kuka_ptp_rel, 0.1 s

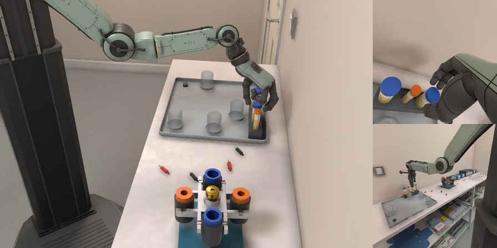R joints -63 36 62 -21 -67 37, 458 618 121, 0 0 -100, 88 48 0, 46, tips 19 24 149, 30 89 150, 8 89 150, -13 48 80. Torso joints 817. Base. Camera 1317 -233 883, -68 44 -58, 54 84 0

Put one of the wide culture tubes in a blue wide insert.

GRIP(36.3)
SET_thumb({thumb_x 0.0, thumb_y 1.5, thumb_z 0.0})
SET_index({index_x 0.0, index_y -1.5, index_z 0.0})
SET_middle({middle_x 0.0, middle_y -1.5, middle_z 0.0})
